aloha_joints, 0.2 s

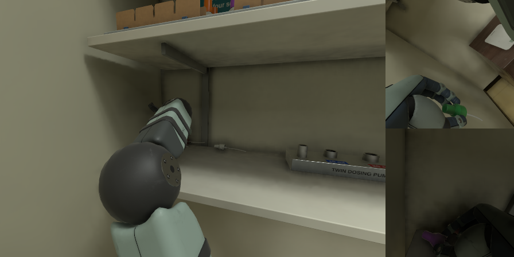R joints 154 1 -86 76 -28 -36 83, 367 -659 734, 54 -30 -78, -37 -92 10, 7, tips 13 24 104, 13 51 106, 5 37 58, -8 34 52. L joints 126 35 95 133 49 -22 -54, 292 -12 474, 0 0 -100, -9 100 0, 14, tips 13 -24 104, 20 -51 105, 5 -51 105, -8 -36 47. Torso joints 836. Base. Head -70 10. Camera 85 -88 891, 34 -93 -17, -94 -34 0
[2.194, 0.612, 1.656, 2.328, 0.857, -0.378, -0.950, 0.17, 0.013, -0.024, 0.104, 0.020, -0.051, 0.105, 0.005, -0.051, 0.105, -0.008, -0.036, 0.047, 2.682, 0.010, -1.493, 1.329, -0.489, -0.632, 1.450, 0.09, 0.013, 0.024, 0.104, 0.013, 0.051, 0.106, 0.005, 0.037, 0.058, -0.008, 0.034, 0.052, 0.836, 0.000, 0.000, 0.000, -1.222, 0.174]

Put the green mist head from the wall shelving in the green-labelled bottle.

[2.195, 0.613, 1.657, 2.330, 0.857, -0.378, -0.949, 0.00, 0.015, -0.042, 0.098, 0.017, -0.040, 0.101, 0.004, -0.042, 0.101, -0.008, -0.035, 0.047, 2.701, 0.010, -1.494, 1.302, -0.494, -0.665, 1.447, 0.00, 0.015, 0.040, 0.099, 0.015, 0.036, 0.100, 0.005, 0.037, 0.056, -0.008, 0.034, 0.050, 0.836, 0.000, 0.000, 0.000, -1.220, 0.175]
